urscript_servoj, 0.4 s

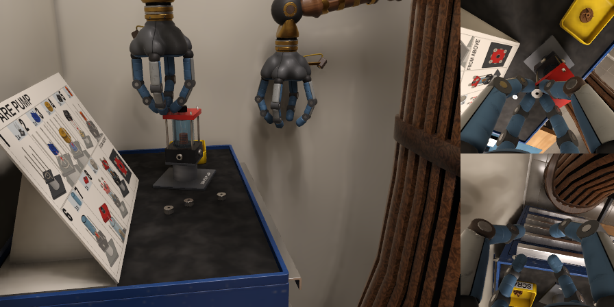R joints -9 -44 15 121 10 -78 -61, 200 -330 104, 0 0 -100, 54 84 0, 62, tips 0 -41 179, 41 0 179, -1 41 178, -40 0 179. L joints 1 30 -66 81 27 -94 140, 516 -161 189, 0 0 -100, -24 -97 0, 17, tips 0 18 179, 19 0 179, 0 -18 180, -19 0 179. Torso joints 845. Base. Camera 490 804 382, -11 -94 -31, -99 13 -2
servoj([-0.1633, -0.7675, 0.2553, 2.1085, 0.1802, -1.3585, -1.0616]) # right
rq_move(174) # right
set_thumb([0.000, -0.041, 0.179]) # right
set_index([0.041, 0.000, 0.179]) # right
set_middle([-0.001, 0.041, 0.178]) # right
set_ring([-0.040, 0.000, 0.179]) # right
servoj([0.0112, 0.5232, -1.1574, 1.4127, 0.4791, -1.6334, 2.4491]) # left
rq_move(233) # left
set_thumb([0.000, 0.018, 0.179]) # left
set_index([0.019, 0.000, 0.179]) # left
set_middle([0.000, -0.018, 0.180]) # left
set_ring([-0.019, 0.000, 0.179]) # left
set_torso([0.845])
set_base([0.000, 0.000, 0.0000])

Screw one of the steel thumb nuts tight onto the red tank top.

servoj([0.0177, 0.5349, -1.1792, 1.4111, 0.4920, -1.6274, 2.3580]) # left
rq_move(255) # left
set_thumb([0.000, 0.010, 0.176]) # left
set_index([0.009, 0.000, 0.175]) # left
set_middle([0.000, -0.007, 0.174]) # left
set_ring([-0.009, 0.000, 0.175]) # left
set_base([0.000, 0.000, -0.0001])
